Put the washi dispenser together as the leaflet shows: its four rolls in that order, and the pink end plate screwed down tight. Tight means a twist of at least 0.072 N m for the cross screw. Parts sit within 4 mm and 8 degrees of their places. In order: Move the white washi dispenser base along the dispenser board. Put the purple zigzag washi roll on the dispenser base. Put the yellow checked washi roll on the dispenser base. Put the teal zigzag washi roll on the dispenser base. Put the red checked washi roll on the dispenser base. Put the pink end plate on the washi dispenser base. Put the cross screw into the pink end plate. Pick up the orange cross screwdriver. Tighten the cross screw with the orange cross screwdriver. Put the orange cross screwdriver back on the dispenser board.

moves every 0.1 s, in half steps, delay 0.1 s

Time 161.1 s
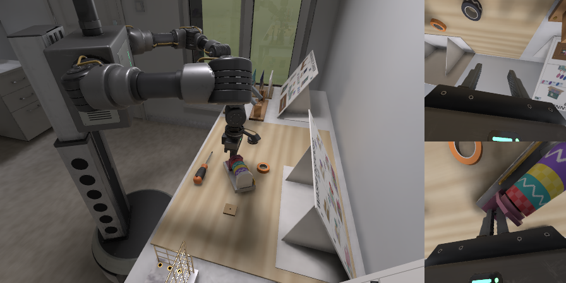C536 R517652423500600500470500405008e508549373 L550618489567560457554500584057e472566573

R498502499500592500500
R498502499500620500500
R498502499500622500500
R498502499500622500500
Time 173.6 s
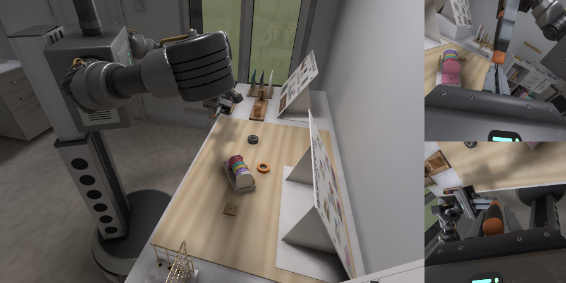C536 R498603443492586551464545418030e494531346 L497615448471503404407475527005e472589563

hold
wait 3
L500500500500500500521
hold
hold
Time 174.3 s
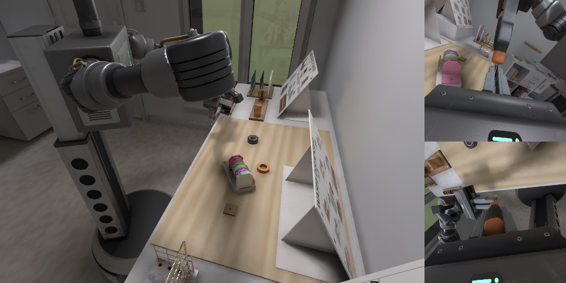C536 R498603443492586551464545418029e494531347 L497615448471503404407475527015e472589563

hold
L504498513
L511498537
L517498556
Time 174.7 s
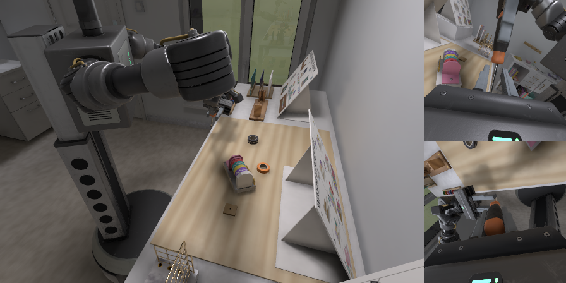C536 R498603443492586551464545418029e494531347 L497615449471503404407475527026e472589563

L518498561
R508492493493512501500 L514498547
R522482478479530505500 L508500524
R541468458466550510500
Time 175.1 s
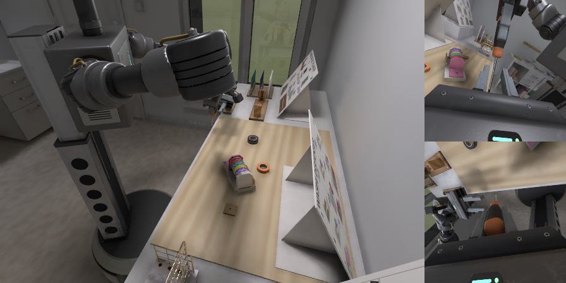C536 R499602442494587548460542419029e494528348 L500614460472503404407475527026e469587570

R560460439456562511500
R573474427449570512500e496428561
R571508426446574513500e510450577
R555540440454564510500e524482577
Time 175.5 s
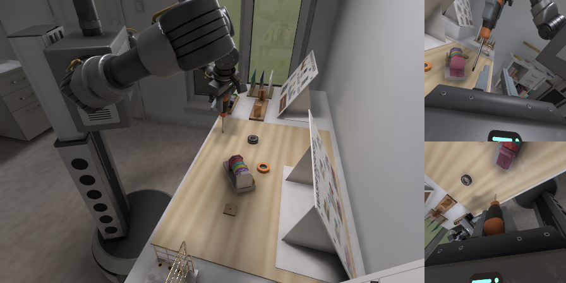C536 R511597430501598521426515434029e493516359 L500614460471503404407475527026e469587569

R533564461465546507500
R514558480480526503500
R502534492490512502500
R499508497
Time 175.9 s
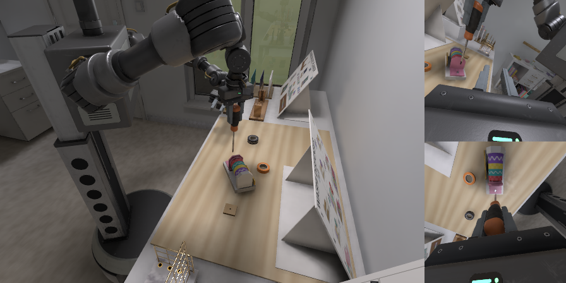C536 R517607423500600500410500456029e498519368 L500615460472503404407475527026e469587569

hold
hold
hold
hold
